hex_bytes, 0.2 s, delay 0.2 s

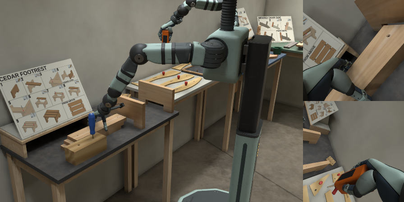R 93 428 2040, 0 100 0, -97 0 24, 36, tips 12 15 104, 17 64 105, 3 64 105, -11 64 102. L -255 781 1541, -1 100 0, 77 1 -64, 81, tips 13 10 103, 18 -89 104, 3 -89 105, -11 -90 102. Base. Camera 832, 1 38 92, 100 -2 0

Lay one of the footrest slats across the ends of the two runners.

800800800800800800BE38008008008008008008008008008008008008008008008008008001C18007A781280085980480085F7FF80085D800800800800
